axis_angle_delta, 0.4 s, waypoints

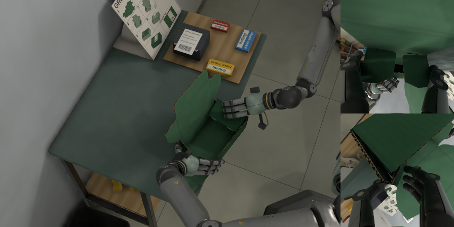R 515 -148 873, 84 20 -50, 19 76 62, 31, tips 0 -28 144, 23 22 147, 0 20 146, -23 20 146. L 555 53 838, -14 -75 -64, 98 -17 -2, 126, tips 0 82 141, 23 -81 143, 0 -82 141, -23 -91 136. Base. Camera 284 731 2371, 24 -45 -86, -92 -40 -5

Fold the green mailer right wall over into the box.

right position: 0.0 -0.5 -0.7; rotation: -0.56 -0.58 -0.59 2.3; gripper: 2.5; thumb: 0.0 0.4 -0.1; index: 0.0 -0.5 -0.1; middle: 0.0 -0.3 0.0; ring: 0.0 -0.3 0.0
left position: 0.0 0.0 0.0; rotation: -0.60 -0.63 -0.50 0.4; thumb: 0.0 -0.2 0.1; index: 0.0 0.1 0.0; middle: 0.0 0.1 0.0; ring: 0.0 0.1 0.0
base: 0.0 -0.1 0.0
